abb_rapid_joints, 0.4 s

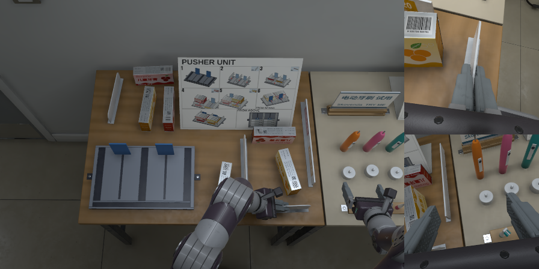R joints 40 13 35 122 133 44 10, 434 -353 1033, 78 1 -62, 0 -100 -1, 94. L joints -27 51 34 87 117 45 10, 401 -144 867, 9 -75 -66, -99 -11 0, 6. Torso joints 773. Base. Camera 79 116 2254, 38 2 -92, 7 -100 0
T_ROB_R: MoveAbsJ [39.7,12.7,34.8,122.3,133.4,44.3,10.1], vmax, fine, tool0;
T_ROB_R: g_MoveTo 94.0;
T_ROB_L: MoveAbsJ [-27.2,51.1,33.5,86.8,117.0,44.8,9.8], vmax, fine, tool0;
T_ROB_L: g_MoveTo 6.4;
Set_torso [773.1];
Set_base [0.0,0.0,0.0];

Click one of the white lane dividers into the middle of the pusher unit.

T_ROB_R: MoveAbsJ [39.7,12.7,34.9,122.4,133.4,44.3,10.1], vmax, fine, tool0;
T_ROB_L: MoveAbsJ [-27.1,47.7,33.2,89.5,115.9,44.3,11.2], vmax, fine, tool0;
T_ROB_L: g_MoveTo 0.0;
